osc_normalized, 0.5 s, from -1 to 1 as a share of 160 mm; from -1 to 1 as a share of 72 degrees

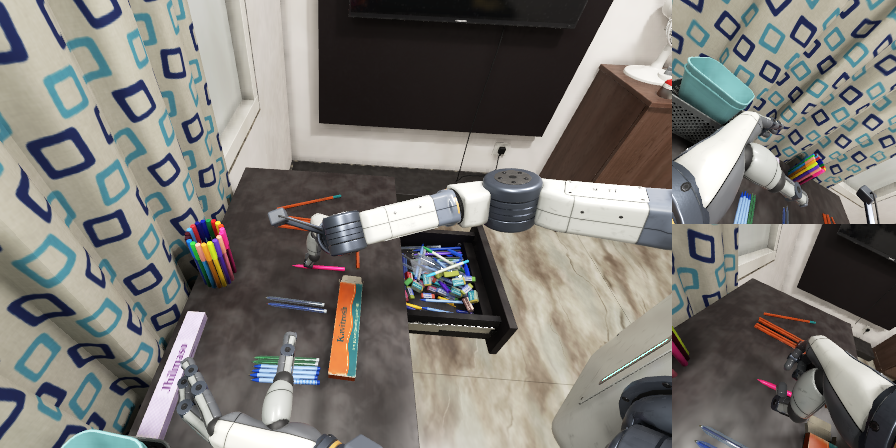R 565 94 46, 21 21 -95, 71 -71 0, 10, tips 18 29 106, 18 65 108, 6 43 74, -10 40 66, -21 39 59. L 390 326 198, 91 -40 -14, -40 -92 1, 96, tips 15 12 123, 21 -106 124, 4 -106 125, -13 -107 122, -28 -104 102. Camera 198 362 591, 52 -48 -71, -66 -75 3

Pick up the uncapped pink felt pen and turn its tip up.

[-0.002, 0.001, -0.102, 0.000, 0.000, 0.000, 0.79, 0.000, 0.000, 0.000, 0.000, 0.000, 0.000, 0.000, 0.000, 0.000, 0.000, 0.000, 0.000, 0.000, 0.000, 0.000, 0.000, 0.000, 0.000, 0.000, 0.000, 0.000, -1.00, 0.000, 0.000, 0.000, 0.000, 0.000, 0.000, 0.000, 0.000, 0.000, 0.000, 0.000, 0.000, 0.000, 0.000, 0.000]
